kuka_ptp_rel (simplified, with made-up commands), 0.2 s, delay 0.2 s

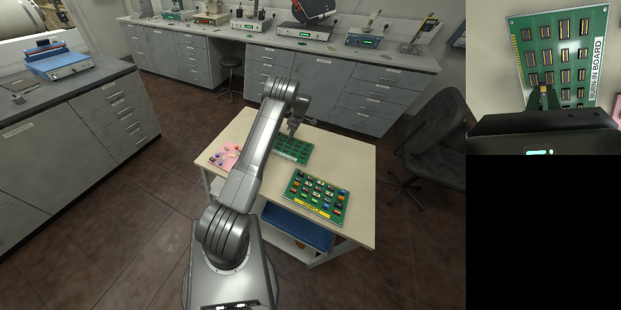R joints 32 71 41 0 68 98, 629 -426 62, 0 0 -100, -77 63 0, 14. Torso joints 408. Base. Camera -89 -9 737, 66 -6 -75, -9 -100 0

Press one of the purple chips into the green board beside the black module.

PTP_REL {A1 -1.17, A2 1.53, A3 -3.39, A4 0.11, A5 1.85, A6 0.36}
GRIP(0.0)
